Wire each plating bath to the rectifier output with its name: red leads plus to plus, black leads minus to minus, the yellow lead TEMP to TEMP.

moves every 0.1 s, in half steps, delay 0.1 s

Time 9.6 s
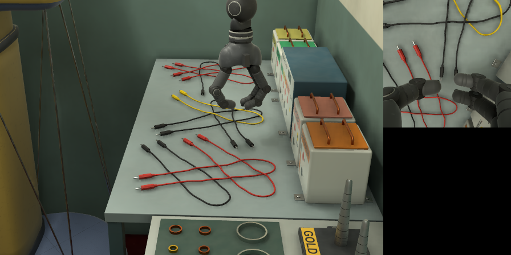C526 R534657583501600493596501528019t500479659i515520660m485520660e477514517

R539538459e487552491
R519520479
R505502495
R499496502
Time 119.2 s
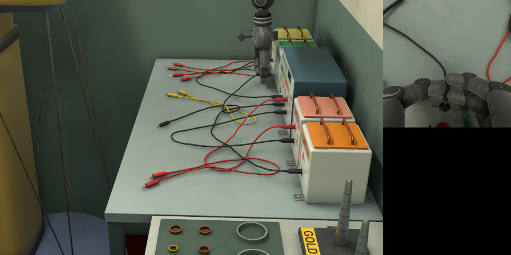C526 R560672697506600500501500600000t500486659i515507660m485511660e520541606

R509500502
R509496502
R509496502t500519488i500484490m500484491
R513496503t500521486i500482489m500483490
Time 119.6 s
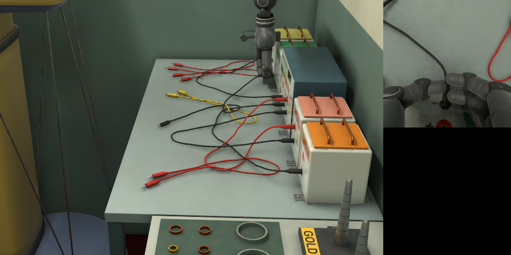C526 R562672697506600500501500600000t500487659i515507661m485511660e520541606

R513496503t500523484i500481487m500481488
R515494500
R518494499
R520494499
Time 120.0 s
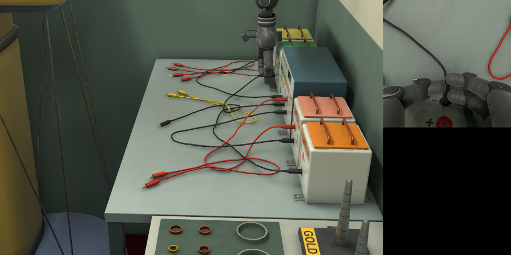C526 R563672697506600500501500600000t500487659i515507661m485512661e520541607

R518494499
hold
hold
R506496500
R502496500t500519487i500485490m500484490
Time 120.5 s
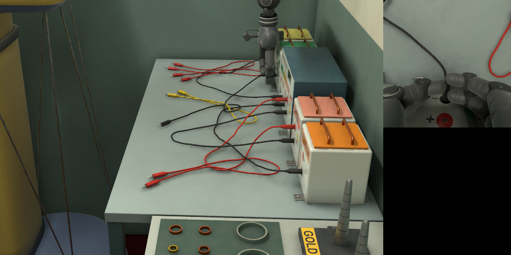C526 R564672697505600500501500600000t500487659i515507661m485512661e520541607

R500496500t500507494i500498495m500495495
Rt500495500i500510499m500506499
Rt500491501i500513500m500508500
R499490502t500490501i500513501m500509500
